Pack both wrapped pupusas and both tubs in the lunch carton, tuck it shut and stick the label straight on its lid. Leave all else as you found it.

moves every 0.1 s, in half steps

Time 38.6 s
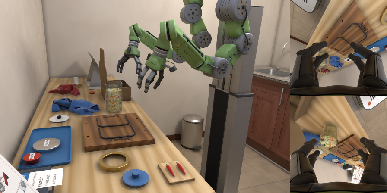C516 R479560582485593468591500459110t518437647i518563647m482563647r482437646e556537607 L506560488470594519445500417057t519537646i518463646m482464646r482536646e584540506

B522512500
B529516500
B537521500
B543525500
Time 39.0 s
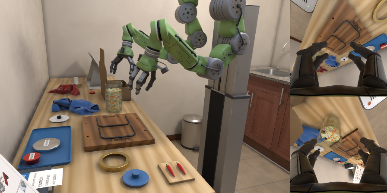C516 R468560571486593468591500459110t518437647i518563647m482563647r482437646e547537598 L496560477470594519445500416057t519537646i518463646m482464646r482536646e575540497

R499500496 B548527500
B552529501
B555532501
B558533500
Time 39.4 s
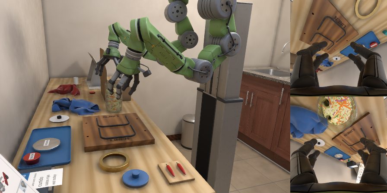C516 R450560552486593467591500460110t518437647i518563647m482563647r482437646e530537580 L478560459471594519445500416057t519537646i518463646m482464646r482536646e558540479

B559533500
B559533500
B558534501
B556532501
